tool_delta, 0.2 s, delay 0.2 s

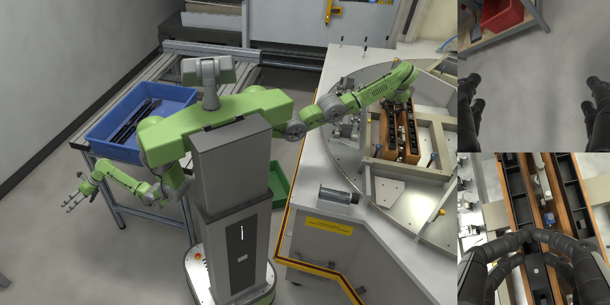R 726 864 1208, 24 89 38, 85 0 -52, 0, tips 18 -10 143, 18 6 142, -18 18 146, -18 -20 146. L -789 1193 958, -66 71 -25, 27 54 80, 126, tips 18 74 147, 18 -74 147, -18 -74 147, -18 74 147. Camera 1918, -3 68 73, 100 4 0

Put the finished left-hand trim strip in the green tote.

R516500468500500500501t500500500i500500500m500486496r500513496 L500500500500500500500
